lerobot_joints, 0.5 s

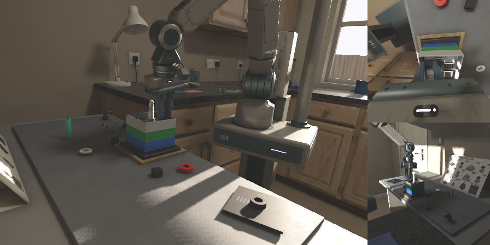R joints -14 23 -39 117 5 53 77, 425 -165 136, -19 -11 -98, 95 -26 -15, 21. Torso joints 475. Camera 965 258 295, -81 -53 -26, -56 83 7
{"j1.pos": -13.9, "j2.pos": 22.5, "j3.pos": -39.4, "j4.pos": 116.6, "j5.pos": 4.7, "j6.pos": 53.0, "j7.pos": 77.3, "grip.pos": 19, "t1.pos": 475.1}

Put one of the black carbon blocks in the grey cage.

{"j1.pos": -13.5, "j2.pos": 23.4, "j3.pos": -39.0, "j4.pos": 117.1, "j5.pos": 5.3, "j6.pos": 51.8, "j7.pos": 76.9, "grip.pos": 10, "t1.pos": 475.1}
